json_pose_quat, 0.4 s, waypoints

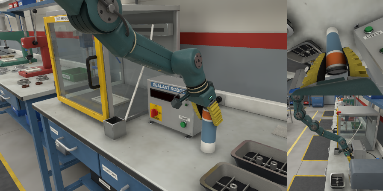R 390 275 118, 39 23 -89, -52 86 -1, 44. Base. Camera 165 -413 443, 1 95 -32, 100 -2 -5
{"arm": {"position": [0.390, 0.275, 0.118], "rotation": [0.223, -0.262, 0.937, 0.060], "gripper": 0.044}, "base": [0.000, 0.000, 0.000]}

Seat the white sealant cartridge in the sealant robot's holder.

{"arm": {"position": [0.376, 0.269, 0.203], "rotation": [0.222, -0.270, 0.935, 0.061], "gripper": 0.035}}
